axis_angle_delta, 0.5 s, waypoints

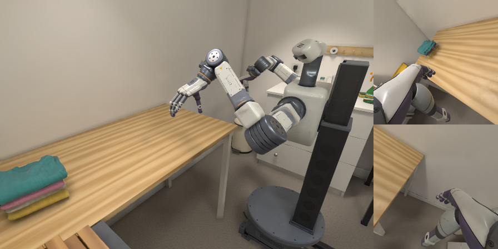R 420 -71 931, 2 10 -99, 98 -18 0, 96, tips 15 -12 123, 21 106 124, 4 106 125, -13 107 121, -28 103 103. L 369 549 1012, 3 5 -100, -57 -82 -5, 96, tips 15 12 123, 21 -106 124, 4 -107 125, -12 -107 122, -28 -105 102. Base. Camera -109 1161 1315, 56 -72 -42, -79 -62 1

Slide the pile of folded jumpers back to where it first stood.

right position: 0.0 0.0 0.0; gripper: 9.6; thumb: 0.0 0.0 0.0; index: 0.0 0.1 0.0; middle: 0.0 0.0 0.0; ring: 0.0 0.0 0.0; little: 0.0 0.1 0.0
left position: -0.1 -0.1 0.0; rotation: -0.97 0.22 -0.09 0.4; thumb: 0.0 0.1 0.0; index: 0.0 -0.1 0.0; middle: 0.0 0.0 0.0; ring: 0.0 0.0 0.0; little: 0.0 -0.1 -0.1
base: 0.0 0.0 0.0
